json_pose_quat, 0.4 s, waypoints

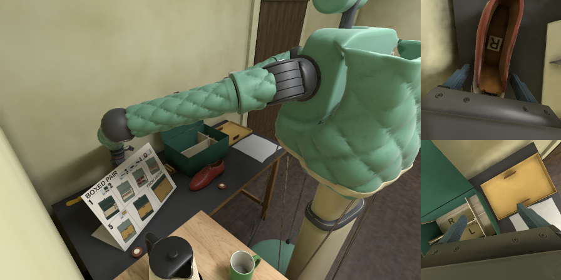R 730 47 1085, 39 0 -92, 0 -100 0, 110. L 701 724 839, 0 0 -100, -99 -13 0, 90. Base. Camera -415 813 1707, 72 -44 -53, -51 -86 1
{"right": {"position": [0.730, 0.047, 1.085], "rotation": [0.001, 0.980, -0.001, 0.198], "gripper": 0.110}, "left": {"position": [0.701, 0.724, 0.839], "rotation": [0.000, 0.751, -0.660, 0.002], "gripper": 0.090}, "base": [0.000, 0.000, 0.000]}

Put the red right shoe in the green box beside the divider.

{"left": {"rotation": [0.001, 0.751, -0.660, 0.002], "gripper": 0.050}}
